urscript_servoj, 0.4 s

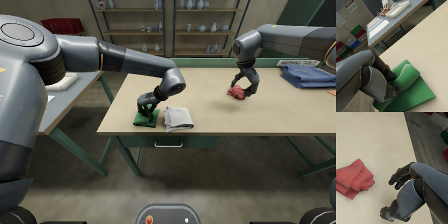R joints 108 66 -112 63 -84 94 -48, 637 -376 910, 24 10 -96, -44 -88 -20, 55, tips 17 11 124, 27 82 125, 6 82 125, -16 82 121. L joints 112 38 -108 85 -86 103 -34, 530 102 847, 5 12 -99, -9 -99 -12, 4, tips 17 -32 124, 24 -52 125, 6 -53 125, -13 -48 121. Torso joints 481. Base. Head 0 45. Camera 132 0 1238, 71 0 -71, 0 -100 0
servoj([1.8820, 1.1499, -1.9558, 1.1050, -1.4721, 1.6338, -0.8377]) # right
rq_move(110) # right
set_thumb([0.017, 0.011, 0.124]) # right
set_index([0.027, 0.082, 0.125]) # right
set_middle([0.006, 0.082, 0.125]) # right
set_ring([-0.016, 0.082, 0.121]) # right
servoj([1.9600, 0.6551, -1.8832, 1.4883, -1.5084, 1.7948, -0.5972]) # left
rq_move(245) # left
set_thumb([0.017, -0.032, 0.124]) # left
set_index([0.024, -0.052, 0.125]) # left
set_middle([0.006, -0.053, 0.125]) # left
set_ring([-0.013, -0.048, 0.121]) # left
set_torso([0.481])
set_base([0.000, 0.000, 0.0000])
set_head([0.0016, 0.7868])

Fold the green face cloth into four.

set_index([0.026, 0.083, 0.124]) # right
servoj([1.9836, 0.5983, -1.9345, 1.4594, -1.4686, 1.7664, -0.5878]) # left
rq_move(255) # left
set_thumb([0.022, -0.069, 0.106]) # left
set_index([0.022, -0.027, 0.114]) # left
set_middle([0.006, -0.040, 0.118]) # left
set_ring([-0.012, -0.047, 0.121]) # left
set_base([0.000, 0.000, 0.0002])
